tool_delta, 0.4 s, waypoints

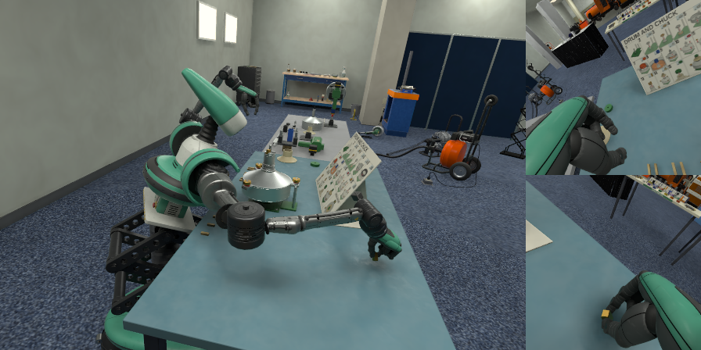R 407 564 816, -4 97 25, 98 0 17, 1, tips 16 35 124, 18 56 126, 7 45 62, -10 42 56, -22 42 51. L -33 286 1533, 16 98 -8, -98 14 -16, 11, tips 15 -28 125, 15 -66 125, 7 -43 74, -10 -40 66, -21 -39 60. Base. Camera 598, 3 37 93, 100 -8 0

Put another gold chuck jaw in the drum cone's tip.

R498500502499531500499t503516494i501485494m500499500r500500500l501499501 L500500500t500501499i500500500m500500500r500500500l500500500 B500500500
